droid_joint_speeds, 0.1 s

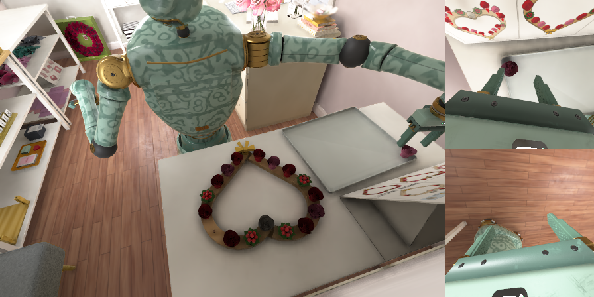R joints 38 27 141 126 89 139 30, -88 -485 698, -17 -6 -98, -93 -32 18, 110. L joints 111 70 -88 52 128 -118 9, 520 642 868, -1 -1 -100, -20 -98 1, 63. Torso joints 167. Base. Camera 833 1 1398, -63 8 -77, 20 98 -6

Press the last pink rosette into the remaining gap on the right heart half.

[-0.01, 0.01, 0.01, -0.01, 0.00, 0.00, -0.01, 0.00, -0.10, -0.12, 0.05, -0.45, -0.08, 0.12, -0.31, 0.43, 0.000, 0.000, 0.000, 0.00]
